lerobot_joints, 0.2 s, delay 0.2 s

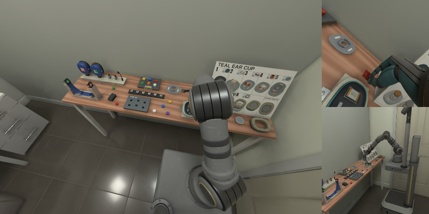R joints -40 34 -36 111 35 7 -9, 546 62 851, 1 0 -100, 99 -16 1, 2, tips 12 29 105, 13 51 106, 5 37 56. Torso joints 515. Base. Camera 9 173 1475, 54 10 -83, 19 -98 0
{"j1.pos": -40.5, "j2.pos": 33.5, "j3.pos": -35.6, "j4.pos": 110.6, "j5.pos": 35.4, "j6.pos": 7.3, "j7.pos": -9.2, "grip.pos": 2, "thumb_x.pos": 12.3, "thumb_y.pos": 29.3, "thumb_z.pos": 104.9, "index_x.pos": 13.0, "index_y.pos": 50.6, "index_z.pos": 105.7, "middle_x.pos": 5.3, "middle_y.pos": 36.9, "middle_z.pos": 55.7, "t1.pos": 515.4, "forward.pos": 0.0, "left.pos": 0.0, "turn_left.pos": 0.0}

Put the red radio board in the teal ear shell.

{"j1.pos": -25.1, "j2.pos": 22.6, "j3.pos": -15.8, "j4.pos": 127.5, "j5.pos": 29.5, "j6.pos": -5.8, "j7.pos": -15.7, "grip.pos": 0, "thumb_x.pos": 12.8, "thumb_y.pos": 36.6, "thumb_z.pos": 103.0, "index_x.pos": 13.9, "index_y.pos": 43.2, "index_z.pos": 103.5, "middle_x.pos": 5.2, "middle_y.pos": 36.8, "middle_z.pos": 55.6, "t1.pos": 515.4, "forward.pos": 0.0, "left.pos": -0.1, "turn_left.pos": 0.0}
